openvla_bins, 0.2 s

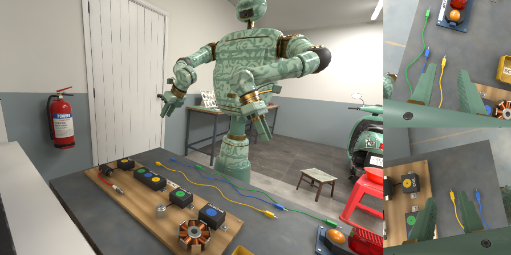R -123 -63 835, -48 72 50, 60 -15 79, 31. L 246 32 575, 36 93 -9, -61 16 -78, 31. Base. Camera 423, 7 -97 -24

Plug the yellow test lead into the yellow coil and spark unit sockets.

127 140 131 128 128 128 72 127 140 131 128 128 128 72 128 128 128
